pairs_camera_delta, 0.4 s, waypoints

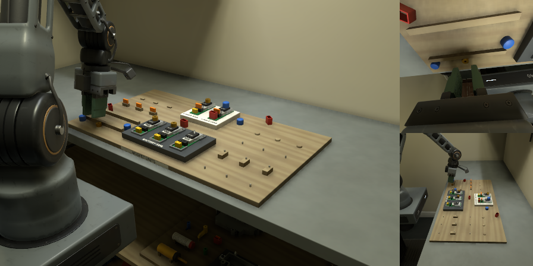R -265 -55 985, -11 96 26, 82 24 -53, 22. Base. Camera 426, -2 -90 -43

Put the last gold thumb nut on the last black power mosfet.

position x=-3 y=+24 z=+6 | base forward=+0 left=+0 turn_left=+0.0
